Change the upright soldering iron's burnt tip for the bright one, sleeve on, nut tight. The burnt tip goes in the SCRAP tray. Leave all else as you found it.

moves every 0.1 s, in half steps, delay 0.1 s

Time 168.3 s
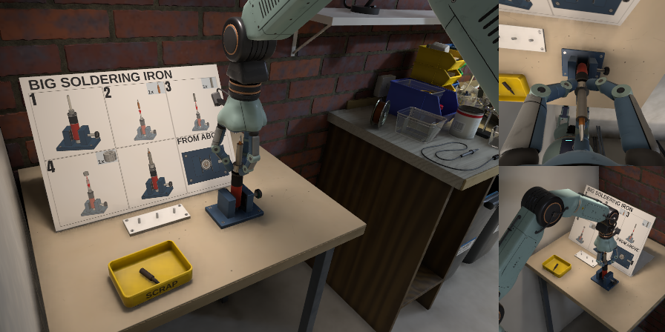C529 R503591415499600500600501505016t500484646i514508646m486507647e544483353

R500498500500604497500t500511495i487493493
R500498500500564497500
R500500500500526500500
Rt500510496i490494495m512493494
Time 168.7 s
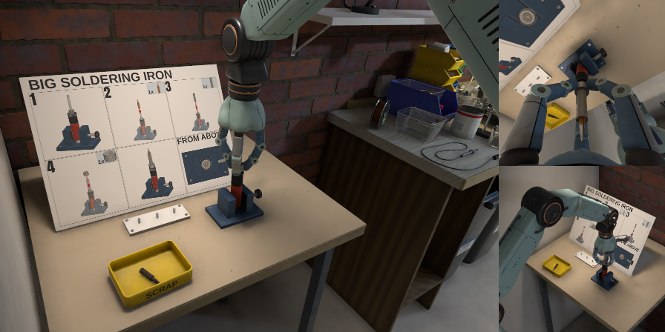C529 R503591415500600500579500439016t500484646i514508646m486507647e543483353

Rt500508497i492495496m509494496
Rt500506498i494496497m507495497
R500498500500498500500t500502499i498499499m503498499
R500500500500494500500t500499500i501501500m499500500
R500500500500476500500t500497500i502501500m498501500
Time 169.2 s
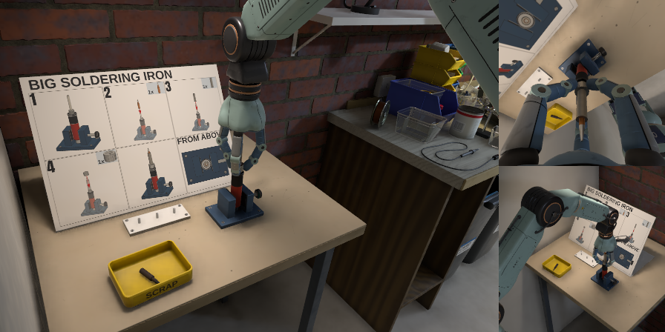C529 R503591415500600500580500440018t500483647i515509647m485508647e544483352

R500500500500454500500t500495499i504502499m496502499
R500500500500424500500
R500500500500400500500i502501500m497502500
R500500500500390500500t500499500i502501500
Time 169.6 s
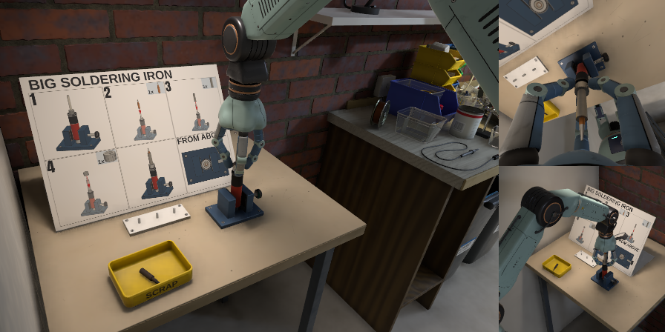C529 R503591415500600500595500469025t500479646i517510646m482509646e543483353

R500500500500388500500i501501501
R500500500498390501500m500501500
R500500500498388501500
R500500500498390501500
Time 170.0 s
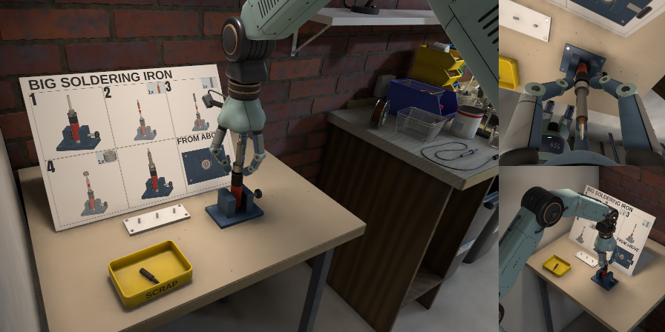C529 R503591415500600500587500549028t500478646i519511646m480510647e543483353

R500500500501386502500
R500500500501388502500
R500500500500388500500
R500500500500390500500
